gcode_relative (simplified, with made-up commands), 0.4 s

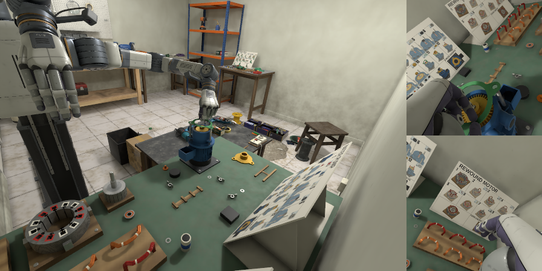R 440 115 387, 0 0 -100, 100 0 0, 96, tips 15 -12 123, 21 106 124, 4 106 125, -13 107 122, -28 104 102. L 308 573 197, -5 -20 -98, -92 38 -3, 0, tips 18 -36 106, 19 -53 108, 7 -44 65, -10 -42 58, -22 -41 53. Base. Camera 920 115 537, -69 54 -48, 59 81 6

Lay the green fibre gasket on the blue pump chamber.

T2 G91 G1 X-0.1 Y0.1 Z-7.0 A0.3 B-0.4 C0.0 S0.0
